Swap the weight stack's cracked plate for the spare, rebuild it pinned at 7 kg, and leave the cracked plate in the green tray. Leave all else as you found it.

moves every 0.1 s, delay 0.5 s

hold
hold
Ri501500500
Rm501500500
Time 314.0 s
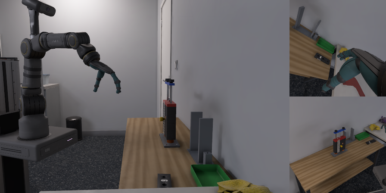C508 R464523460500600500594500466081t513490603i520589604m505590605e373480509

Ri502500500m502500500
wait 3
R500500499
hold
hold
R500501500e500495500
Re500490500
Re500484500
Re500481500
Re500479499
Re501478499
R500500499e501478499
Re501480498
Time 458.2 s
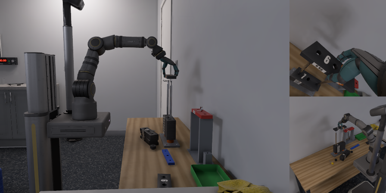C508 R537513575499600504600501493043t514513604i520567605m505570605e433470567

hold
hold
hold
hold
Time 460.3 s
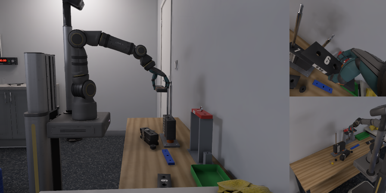C508 R521531540501600503600500492043t512513604i520567605m505571605e419465530

R502526447499501499500
R501526451499501500500
R501521460
R501514471499501500500
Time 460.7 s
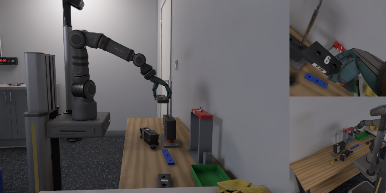C508 R522542521502600502600499492043t513513604i520567605m505571605e422466527

R501506483
hold
hold
hold
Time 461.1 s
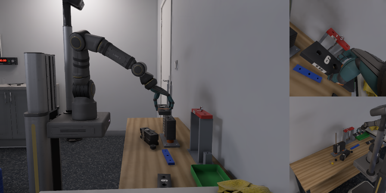C508 R522552504502600501600498491043t513513604i520567605m505571605e426470516

hold
hold
R500495501
hold
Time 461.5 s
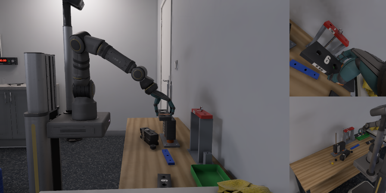C508 R522554500502600500599498490043t513513604i520567605m505571605e427472513

R500495501
R500496501
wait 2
B500496500
B500486500
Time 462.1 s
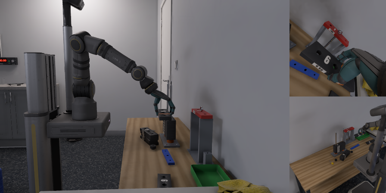C508 R522554500502600500599498490043t513513604i520567605m505571605e426472514

B500471500
B500457500
B501447500
B501442500
B500442500
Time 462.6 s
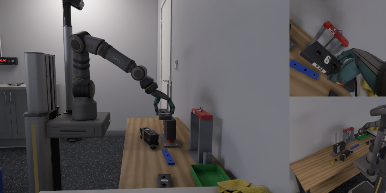C508 R522553499502600500599498490043t514513604i520567605m505570605e426471512

B500447501
B500456501
B501469500
B500484500
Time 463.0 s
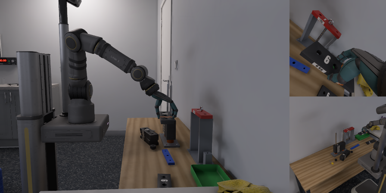C508 R523554476502600500599498490043t514513604i520567605m505570605e427472490

hold
hold
hold
hold
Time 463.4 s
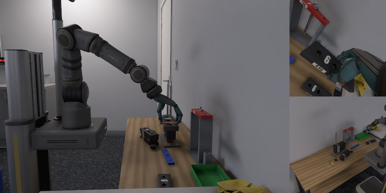C508 R524554457502600501599498490043t514513604i520567605m505570605e428472471

hold
hold
R501498500
R508504497
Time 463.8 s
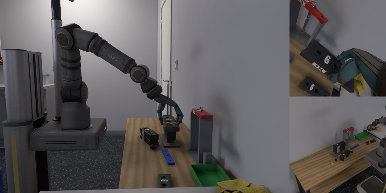C508 R524553457502600500600498490043t514513604i520567605m505570605e428472470

R517512494
R530523489
R539532487
R545538485
R547541484
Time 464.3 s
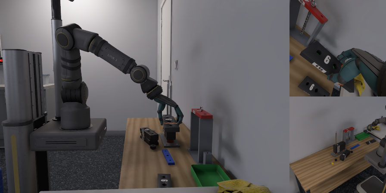C508 R525555456502600500600498490043t514513604i520567605m505570605e429472470

R548542483t503543482
R548541483e542554479
R547540484e536560480
R544537485e531564483
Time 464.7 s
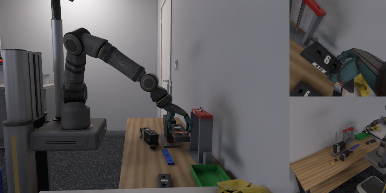C508 R539567451502600501600498490043t514513604i520567605m505570605e442480462

R536530487e525555492
R526521490
R514509494
R506501497
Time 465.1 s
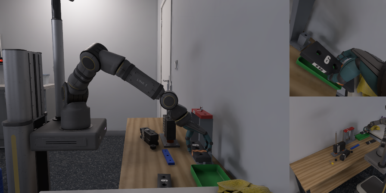C508 R553581446501600501600499491043t513513604i520567605m505570605e457498455

hold
hold
hold
R499504502500499500500
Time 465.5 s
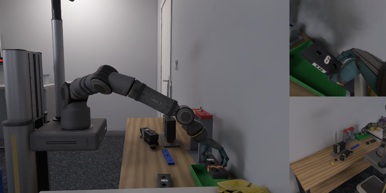C508 R564591442501600501600499490043t513513604i520567605m505570605e465514454

R499514504500498501500
R499525504
R499530503500498501500
R499528502
R499524501t501534489i499483497m500480495
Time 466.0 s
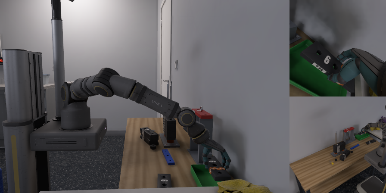C508 R564591442502600500600498490043t513513604i520567605m505570605e465515454

R500517500t500512498i500494499m500493499
R499511500t500499500i500501500m500501500
R500504500
Rt501500500i499502500m500502500
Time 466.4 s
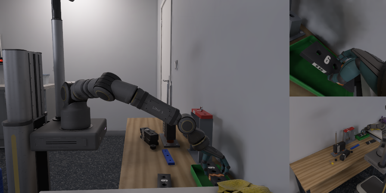C508 R564601443500600500600500493043t513513604i520567605m505570605e467522454

Rt500499500i500502500m500502500
Rt500495500i500505500m500505500
Rt500490500i500509500m500508500
Rt500493500i500506500m500505500
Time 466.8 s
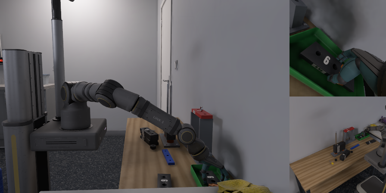C508 R564608443501600500600499493048t513510604i520569605m506572606e468526454

Rt500497500i500502500m500501500
R499500500t500501500i500499500m500497500
R499501500m500496500
Ri500499500
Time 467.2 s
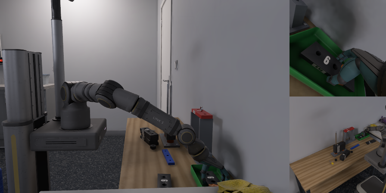C508 R564608443501600500600499493059t513505604i520574605m506577606e468526455

hold
hold
R500490501m500499499
R500479500
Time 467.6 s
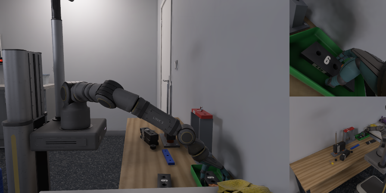C508 R564608443501600500600499493062t513502604i520576605m506577606e468526454

R498465500
R494459499499501500500m500501500
R482465499499502500500
R469476497499504500500
R453489495499506500500e471456494
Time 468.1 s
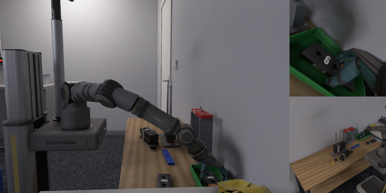C508 R564604443501600500600499493060t513503604i520576605m506575605e468524454

R443496494498507501500t500499500i500501500e468456497
R442501495498506501500e472460502
R447503496499505501500e480464509
R452506497500504501500e482472507
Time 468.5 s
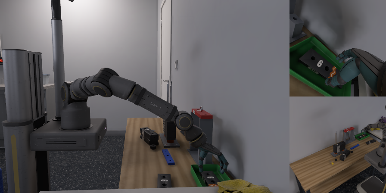C508 R559593443501600499600499491061t513503604i520576605m506576605e463511453

R454509497500503501500e473487493
R455512497e460504476
R460512497500501500500e456513471
R467510497
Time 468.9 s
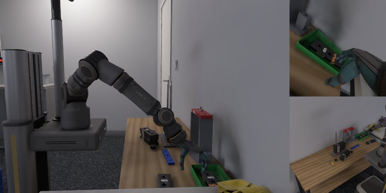C508 R538593441501600496599498483062t513502604i520577605m506576605e453496453

R477507499
hold
hold
hold
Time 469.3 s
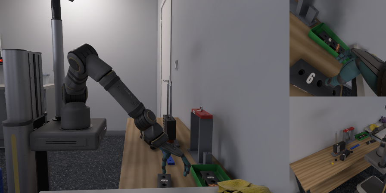C508 R524596439500600497598499481062t513502604i520577605m506576605e441495448

hold
R500508500
R500516501
R501522501
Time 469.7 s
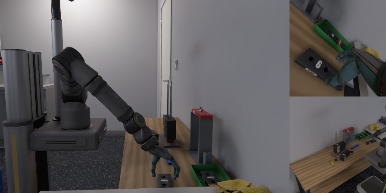C508 R518598439500600496598499481062t513502604i520577605m506576605e434497444

R501522501500499501500t500503500i500497500m500497500
R501520501t500509500i500492500m500491500
R500516501t500512500i500488500m500488500
R500510500t500512500i500488500m500495501
Rt500499500i499500500m500499500
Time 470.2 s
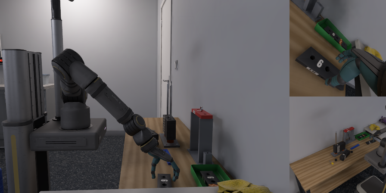C508 R518601439500600497598499481062t513502604i520577605m506576605e434502442

R499502500t501516498i499494499m499491498
Rt503532491i498485497m499482495
Rt504543484i498478495m499476493
R500500500500501500500
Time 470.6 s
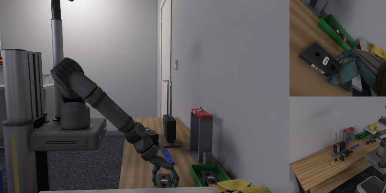C508 R518608440500600496598500482048t513510605i520569606m506571606e435508439

Rt505543483i498476495m499473492
hold
Rt505543482
hold
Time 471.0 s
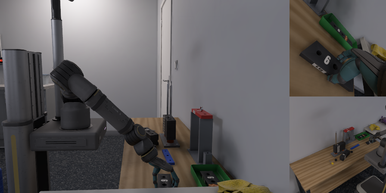C508 R518609440500600496598500482044t513513604i520568605m505571605e434509439

hold
R499497499504499501500
R500490498507498500500
R500472498e508463518
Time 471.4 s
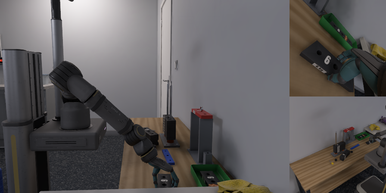C508 R518609440500600496598499481043t513512605i519566605m505570605e434509439

R499454500504499500500e509447530
R495448502
R493449504e485463520
R490455504e470481507
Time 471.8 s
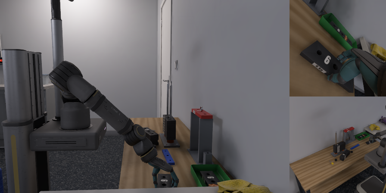C508 R518609439500600499598500482043t514512605i519567605m505570605e435507440

R487453505500499500500e458491500
R484447506500498500500t502543482m500475492
R483439510
R484436515501498500500
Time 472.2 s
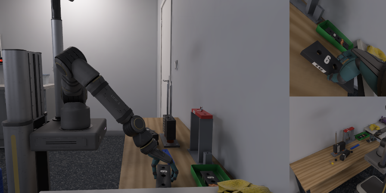C508 R516593439500600503598501483043t514513605i519567605m505570605e435491448

R488437524501498500500
R494442534501498500500
R500449544
R506457551501498500500e496482522
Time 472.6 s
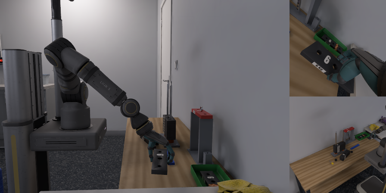C508 R512579441500600503599501484043t514513605i519567605m506570605e420487450

R509462555e501484521
R510464557e504486519
R510465557500499500500e506486519
R510465558e508488517
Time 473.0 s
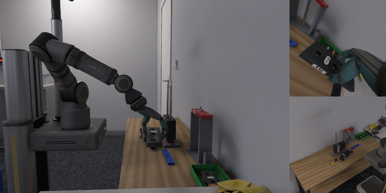C508 R508557452500600503599501486043t512512604i520566605m506570605e410481457

R510465557500498500500
R510465557
R510465557501498499500
R510465557
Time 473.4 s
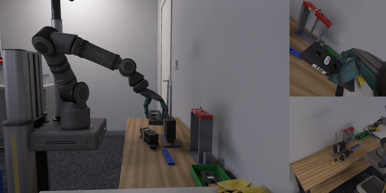C508 R511546469500600503599501488043t512512604i520566605m506570605e410475465

R510465556501498500500e517491519
R510464556e519491521
R510465556501498500500t506544482i498478495e519491523
R510466554e518491527
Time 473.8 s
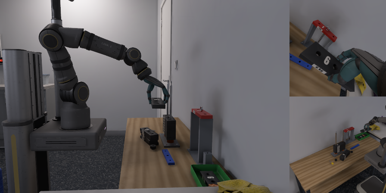C508 R514535489499600503599501490043t512512604i520566605m506570605e414471472

R508470547
R506475537500499500500
R504483524
hold
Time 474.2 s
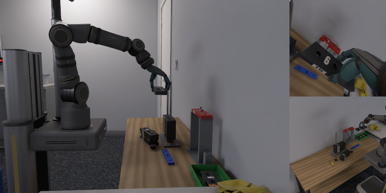C508 R519522511499600503600501492043t512512604i520566605m506570605e420467479

R501494503
R500496499
hold
hold
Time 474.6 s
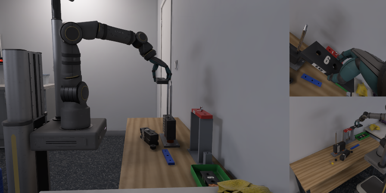C508 R521514525499600503600501493043t513512604i520567605m506570605e425465488

B500504500
B500514500
B500529499
B499543499
B499553499
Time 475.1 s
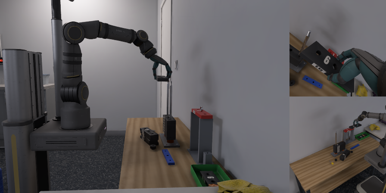C508 R521513527499600503600501493043t513512604i520567605m506570605e425465489

B499557499
R500497500 B499558499
B499554499
B500546499
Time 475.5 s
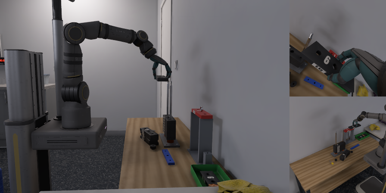C508 R521513534499600504600501493043t513512604i520567605m506570605e425465500

B500534499
B500520500
hold
hold
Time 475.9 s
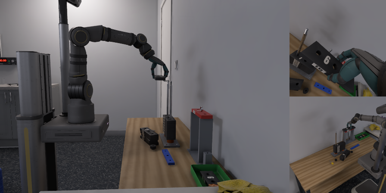C508 R520513562499600503600501493043t513512604i520567605m506570605e423465524

hold
hold
hold
hold
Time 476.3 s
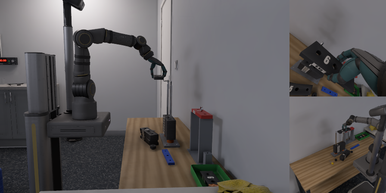C508 R520513572499600503600501493043t513512605i520567605m506570605e423465534

hold
R509497501
R520497503
R534496506
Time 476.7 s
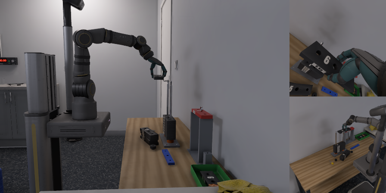C508 R520513571499600503600501493043t513512604i520567605m506570605e423465534

R541494508500499499500
R539494507
R531495505
R519496502
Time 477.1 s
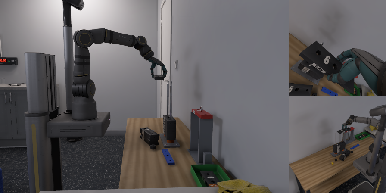C508 R522514572499600503600501492043t513512604i520567605m506570605e425464538

R508496500501500499500
R502496499
hold
hold
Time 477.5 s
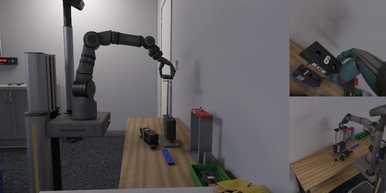C508 R535513575499600503600501493043t513512604i520567605m506570605e432466558

hold
hold
R499496498
R499496497
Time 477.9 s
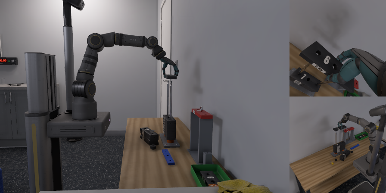C508 R538513575500600503600500493043t513512604i520567605m506570605e434467561

hold
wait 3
R499498500500499500500
R499500501499499499500
R499501501498499499500
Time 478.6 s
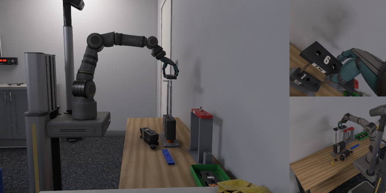C508 R537513574500600503600500493043t513512604i520567605m506570605e433467560

R500502501497499499500
R500502500
R500503500
R499503499
R499503499t503544482i499478495m498474492
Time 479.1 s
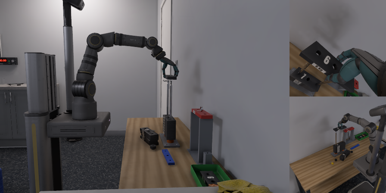C508 R537514575501600502600500494043t513512604i520567605m506570605e433467560

R499503499
R500503499
R500503499
R500503499
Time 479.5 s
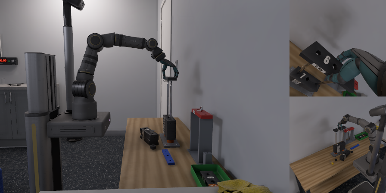C508 R537516575501600500600499495043t513512604i520567605m506570605e433467561

R499503499
R499503499
R499503499
R500503499
